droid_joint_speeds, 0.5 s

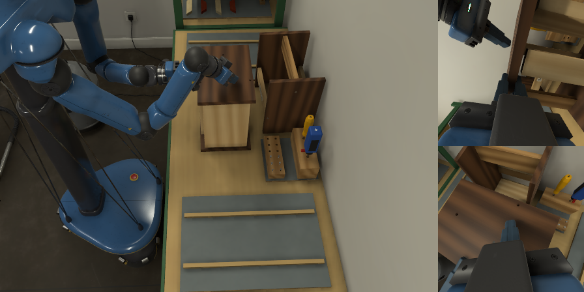R joints -15 31 118 15 -109 -11, 601 -25 312, 54 39 -75, 59 -81 0, 0. L joints -45 -12 131 -66 -51 -37, 484 35 280, 100 0 2, 2 0 -100, 16. Torso joints 715. Base. Camera 527 -1026 1278, 1 59 -80, 100 -2 0

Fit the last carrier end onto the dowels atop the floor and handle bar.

[0.01, -0.10, -0.05, 0.00, 0.14, -0.04, 1.00, 0.02, 0.00, -0.05, -0.02, 0.04, 0.05, 1.00, -0.001, 0.000, 0.000, 0.000]
